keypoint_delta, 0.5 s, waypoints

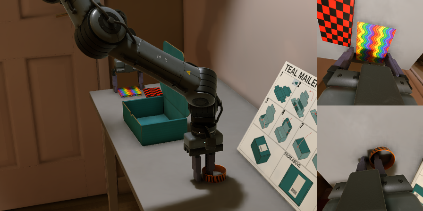R 97 692 1278, 0 100 0, 95 0 32, 26. L -149 694 2038, 0 100 0, -97 0 -26, 94. Base. Camera 706, -1 36 93, 100 4 0

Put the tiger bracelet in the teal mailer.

R500501499504499502495499499 L499503499505500501495499499 B500500500
